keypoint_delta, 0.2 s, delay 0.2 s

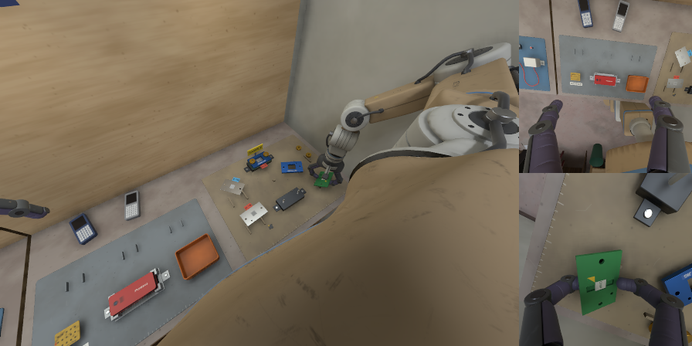R 255 599 388, 0 100 0, -85 0 52, 31, tips 0 -26 129, 0 22 128. L -377 233 49, 0 100 0, 74 0 67, 126, tips 0 75 146, 0 -74 147. Base. Head -42 54. Camera 606, 0 82 58, 100 0 0

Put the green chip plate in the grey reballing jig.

R500500500505500497495500503t500498501i500504501 L500500500 B500500500 E501500
